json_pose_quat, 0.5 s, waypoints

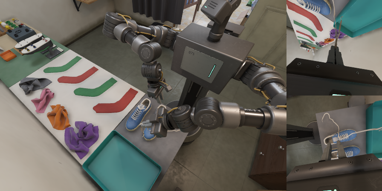R 419 -59 289, -4 28 -96, 99 15 0, 18. L 603 -18 343, 32 -65 -69, 89 45 -1, 1. Base. Camera 767 147 920, -41 -39 -83, -65 76 -4
{"right": {"position": [0.419, -0.059, 0.289], "rotation": [0.109, -0.645, -0.750, -0.096], "gripper": 0.018}, "left": {"position": [0.603, -0.018, 0.343], "rotation": [0.335, 0.480, 0.783, -0.210], "gripper": 0.001}, "base": [0.000, 0.000, 0.000]}

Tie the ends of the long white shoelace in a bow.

{"right": {"position": [0.424, -0.009, 0.193], "rotation": [0.054, -0.639, -0.766, -0.045]}, "left": {"position": [0.634, -0.011, 0.320], "rotation": [0.297, 0.478, 0.809, -0.171], "gripper": 0.000}}
